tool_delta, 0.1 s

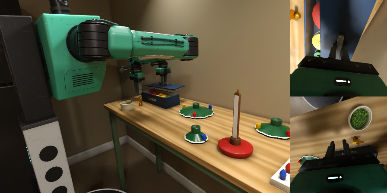R -65 261 1086, 0 100 0, -52 0 86, 27. L 116 268 1277, 0 100 0, 73 0 68, 16. Base. Camera 393, -2 27 96, 100 9 0

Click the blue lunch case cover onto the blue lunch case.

R500500500500500500500 L480506502500500515484 B500500500
